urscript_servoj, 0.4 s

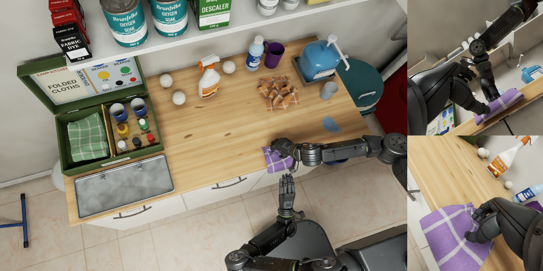R joints 78 8 -92 89 44 -67 65, 531 109 915, 2 1 -100, 91 41 2, 32, tips 13 17 104, 17 61 105, 3 61 105, -11 62 102, -24 63 91. L joints 23 50 -87 115 -102 -81 123, 407 122 926, 97 -24 -10, -10 2 -99, 70, tips 13 2 104, 18 -80 106, 4 -80 105, -11 -81 102, -23 -80 90. Torso joints 721. Base. Camera 270 540 2077, 35 -12 -93, -30 -95 1
servoj([1.3632, 0.1477, -1.6075, 1.5577, 0.7641, -1.1728, 1.1426]) # right
rq_move(155) # right
set_thumb([0.013, 0.017, 0.104]) # right
set_index([0.017, 0.061, 0.105]) # right
set_middle([0.003, 0.061, 0.105]) # right
set_ring([-0.011, 0.062, 0.102]) # right
set_little([-0.024, 0.063, 0.091]) # right
servoj([0.4076, 0.8794, -1.5239, 2.0098, -1.7740, -1.4109, 2.1482]) # left
rq_move(33) # left
set_thumb([0.013, 0.002, 0.104]) # left
set_index([0.018, -0.080, 0.106]) # left
set_middle([0.004, -0.080, 0.105]) # left
set_ring([-0.011, -0.081, 0.102]) # left
set_little([-0.023, -0.080, 0.090]) # left
set_torso([0.721])
set_base([0.000, 0.000, 0.0000])

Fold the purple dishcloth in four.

servoj([1.3555, 0.1518, -1.6093, 1.5684, 0.7618, -1.1717, 1.1466]) # right
rq_move(152) # right
set_thumb([0.013, 0.016, 0.104]) # right
set_middle([0.004, 0.061, 0.106]) # right
servoj([0.4080, 0.8797, -1.5235, 2.0103, -1.7731, -1.4103, 2.1480]) # left
set_thumb([0.013, 0.002, 0.105]) # left
set_index([0.018, -0.081, 0.106]) # left
set_middle([0.004, -0.081, 0.105]) # left
set_little([-0.024, -0.081, 0.089]) # left
set_base([0.000, 0.000, 0.0001])
